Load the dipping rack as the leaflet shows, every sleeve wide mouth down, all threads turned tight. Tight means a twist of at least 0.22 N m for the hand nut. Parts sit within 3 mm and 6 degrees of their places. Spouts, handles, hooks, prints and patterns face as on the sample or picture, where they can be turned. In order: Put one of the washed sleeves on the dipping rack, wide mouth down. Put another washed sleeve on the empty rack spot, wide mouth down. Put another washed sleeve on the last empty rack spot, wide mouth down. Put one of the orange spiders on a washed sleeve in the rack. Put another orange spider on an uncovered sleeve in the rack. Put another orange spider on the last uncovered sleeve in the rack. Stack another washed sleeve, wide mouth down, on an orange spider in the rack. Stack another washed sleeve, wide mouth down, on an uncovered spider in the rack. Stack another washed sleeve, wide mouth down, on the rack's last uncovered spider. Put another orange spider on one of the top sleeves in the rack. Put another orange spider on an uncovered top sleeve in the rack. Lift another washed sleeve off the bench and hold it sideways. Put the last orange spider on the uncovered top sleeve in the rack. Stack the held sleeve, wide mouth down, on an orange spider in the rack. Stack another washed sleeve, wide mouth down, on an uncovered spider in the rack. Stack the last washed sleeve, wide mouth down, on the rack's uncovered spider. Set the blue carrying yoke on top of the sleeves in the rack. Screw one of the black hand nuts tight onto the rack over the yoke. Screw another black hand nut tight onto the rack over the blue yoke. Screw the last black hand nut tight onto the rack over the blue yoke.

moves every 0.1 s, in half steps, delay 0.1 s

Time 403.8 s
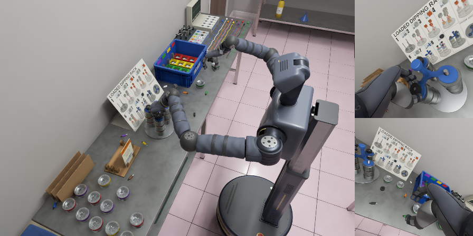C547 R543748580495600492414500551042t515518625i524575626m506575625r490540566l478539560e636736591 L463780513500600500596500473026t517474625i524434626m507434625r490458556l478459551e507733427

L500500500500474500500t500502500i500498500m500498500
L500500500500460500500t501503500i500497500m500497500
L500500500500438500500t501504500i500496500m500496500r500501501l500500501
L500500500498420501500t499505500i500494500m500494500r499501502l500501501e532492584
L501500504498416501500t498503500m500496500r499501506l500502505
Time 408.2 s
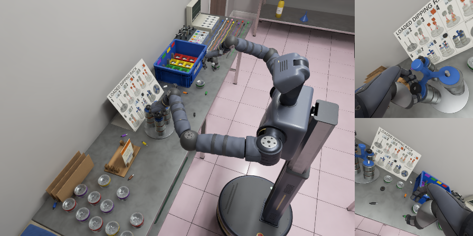C547 R543748580495600492414500551042t515518625i524575626m506575625r490540566l478539560e636736591 L463780512499600500598501481027t517475625i525432626m505433625r490457556l478458551e507733428

L502500499500440500500t501503500i500496500m500497500
L499500498500420500500t500507499i500493499m500493499r500501502l500501501
L500500500500414500500t498506500m501493500r500502503l500502504
L500500500500416500500t498503500i499497500m501496500r500503504l501503504
L502500499498444501500t498500500i499500500m501500500r500501506l501501505
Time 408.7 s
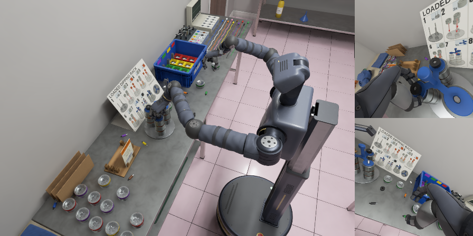C547 R543748580495600492414500551042t515518625i524575626m506575625r490540566l478539560e636736591 L463780513500600500590500543042t517481624i525425625m506425625r490459559l478460553e514733445

L501500497498478501500
Li500501500r500500504l500500502
Ll500500502
Lt500498500i500503500m500502500r500500502l500500503
Lt500495500i500506500m500504500
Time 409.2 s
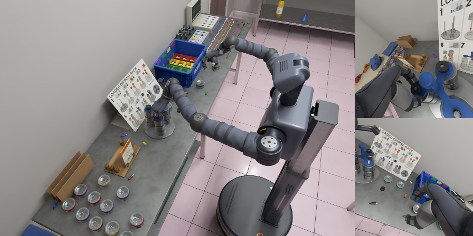C547 R543748580495600492414500551042t515518625i524575626m506575625r490540566l478539560e636736591 L463780512500600500582500558039t515481624i524426626m506426625r490460565l478461558e519732454

L500498500500500500500i500506500m500504500r500500501
Lt500496500i500506500m500504500
Lt499496500i500506500m500504500
Lt499501500i500501499m500504500
L500500500m500504500
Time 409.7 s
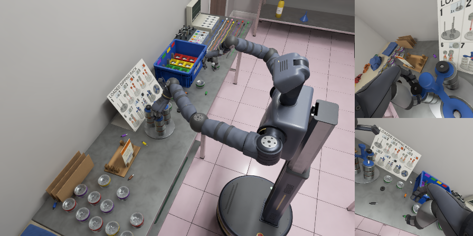C547 R543748580495600492414500551042t515518625i524575626m506575625r490540566l478539560e636736591 L463780512500600500582500558029t515477625i524433626m506432625r490460566l478461560e519732454

L500500500500508500500t500501500m500504501e491494488
L501500502500520500500t500497500i499501500m500501500
L501500502500536500500t501486497i499506499m500505498r500500498l501500498
L501500502500552500500t501483496i499508499m500506497r500500497
L501500502502558499500t501484496i499509498m500507497r500500497l501500497
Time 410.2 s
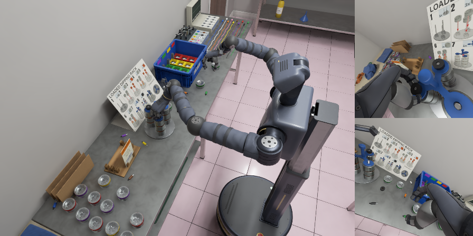C547 R543748580495600492414500551042t515518625i524575626m506575625r490540566l478539560e636736591 L463780512500600499591501541027t516475624i524432625m506434625r490460565l479461559e516732448

L499500503502560499500t499481495i499510497m500509496r500500497
L499500504500562500500t497478493i498512496m500510496r500500497l501500498e476498439
L502498506500562500500t495475492i498513496r500500497l501500498
L503498508502554499500t492472490i498515496m500510496r500500497l500500498
L503498508502542499500t491472490i499516495l500500498
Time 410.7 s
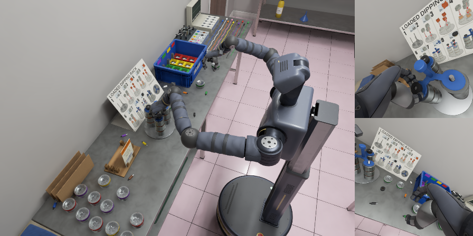C547 R543748580495600492414500551042t515518625i524575626m506575625r490540566l478539560e636736591 L463780512500600499599500488024t523474624i523432625m505437624r490460560l479460555e508733432

L503498508502526499500t490472490r500499497l500500498
Ll500499498
L503498508500506500500t489472490l500499498
L503498508500504500500
L501500502500500500500t488472489r499499499l500499499
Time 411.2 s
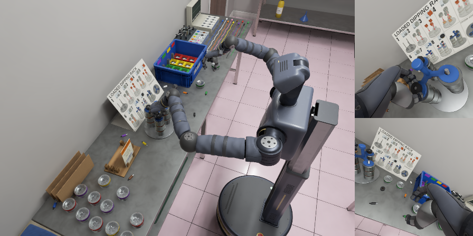C547 R543748580495600492414500551042t515518625i524575626m506575625r490540566l478539560e636736591 L463780512500600499596500473024t522474624i524433625m505436624r491459557l479459552e507733427

hold
hold
Lt488472489r500498499
hold
L500500500500500500500t487472489
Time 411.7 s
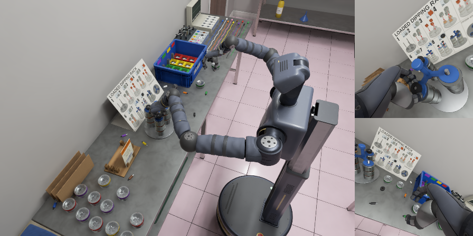C547 R543748580495600492414500551042t515518625i524575626m506575625r490540566l478539560e636736591 L463780512500600499597500474024t520474624i524433625m505436625r490457556l478459551e507733427

hold
hold
Lt487473489m502512495
Lt494482494i499510497m501508497
L501498504500506500500t498496499i500502499m500502499
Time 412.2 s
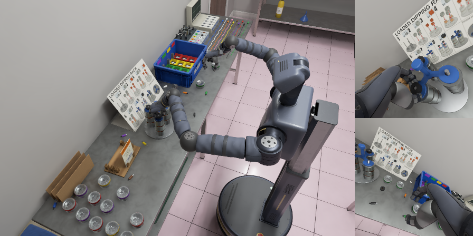C547 R543748580495600492414500551042t515518625i524575626m506575625r490540566l478539560e636736591 L463780512500600499597500476025t518474624i524433625m505435625r490457556l478459551e507734427

L502498506502508499500t500501500i500499500m499499500
Lt500502500i500498500m499498500
Lt499503500i500496500m500497500
Lt499505500i500495500m500495500r500501501l500500501
Lt498506500i500495500m501492500r500502504
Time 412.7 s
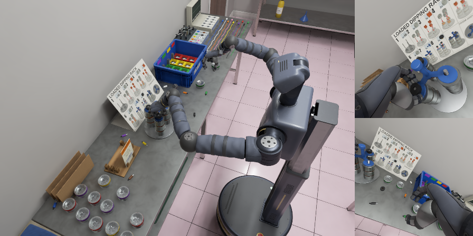C547 R543748580495600492414500551042t515518625i524575626m506575625r490540566l478539560e636736591 L463780513500600500596500473032t519477624i524429625m504432625r490457556l478459551e507734427

Lt497504500i499497500m502493500r500501503l501502505
Lm502496500r500501506l500501503
L500500500t498500500m501499500r500501505l501502504
Lr500500504l501502503
Lr500500502l501501503
